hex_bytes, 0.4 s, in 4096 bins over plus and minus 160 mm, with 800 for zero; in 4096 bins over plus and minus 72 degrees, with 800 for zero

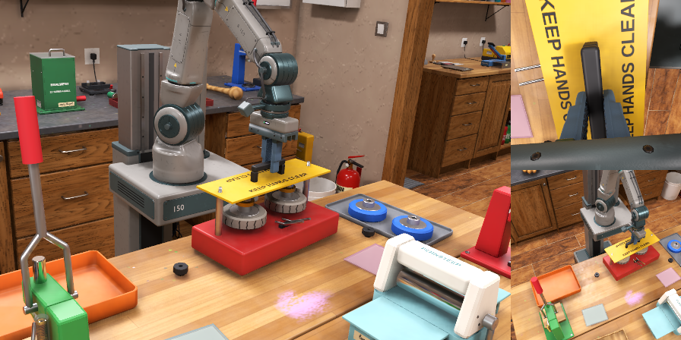R 62 409 1197, 0 100 -1, -71 1 70, 15. Base. Camera 599, 2 33 94, 100 -7 0

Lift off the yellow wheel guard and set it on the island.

8088076C4800800800FFF800800800
